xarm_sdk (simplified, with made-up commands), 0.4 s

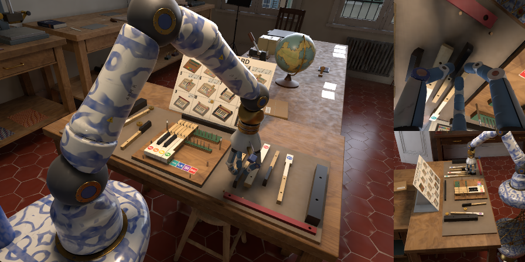R 442 -230 53, 0 0 -100, 1 100 0, 21, tips 0 -18 147, 16 9 147, -16 9 146. Base. Camera -172 -371 585, 75 37 -55, 47 -88 5
arm.set_servo_cartesian([441.6, -229.9, 52.8, 179.8, 0.3, 179.2])
arm.set_gripper_position(126)
arm.move_thumb(0.0, -18.4, 146.5)
arm.move_index(16.0, 9.3, 146.6)
arm.move_middle(-16.3, 9.0, 146.1)
base.move(0.0, 0.0, 0.0)

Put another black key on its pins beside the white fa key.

arm.set_servo_cartesian([441.7, -229.3, 39.7, 179.9, 0.4, 179.2])
arm.move_index(16.0, 9.4, 146.5)
arm.move_middle(-16.4, 9.2, 146.1)
base.move(0.0, 0.1, 0.0)
